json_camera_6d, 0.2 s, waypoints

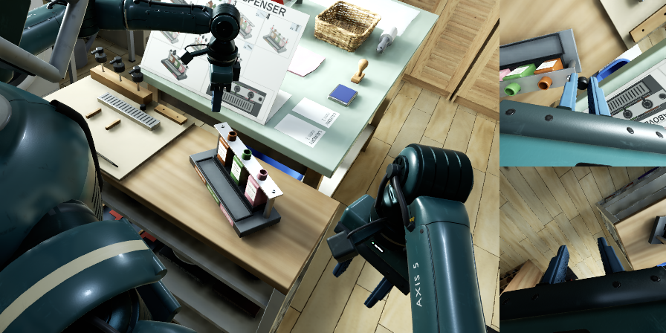R 147 158 542, -17 71 69, -65 -60 46, 46. L -83 -154 973, -15 71 69, -11 -70 70, 17. Base. Camera 1536, 16 -71 -69
{"right": {"position": [0.147, 0.158, 0.542], "rotation": [-0.737, 0.372, -0.563, -0.654, -0.600, 0.460], "gripper": 0.046}, "left": {"position": [-0.083, -0.154, 0.973], "rotation": [-0.982, -0.036, -0.183, -0.105, -0.704, 0.703], "gripper": 0.017}, "base": [0.000, 0.000, 0.000]}

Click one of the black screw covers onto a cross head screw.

{"right": {"position": [0.146, 0.158, 0.542], "rotation": [-0.737, 0.373, -0.563, -0.655, -0.600, 0.460], "gripper": 0.046}, "left": {"position": [-0.075, -0.150, 0.967], "rotation": [-0.955, -0.285, 0.081, 0.255, -0.648, 0.718], "gripper": 0.000}, "base": [0.000, 0.000, 0.000]}
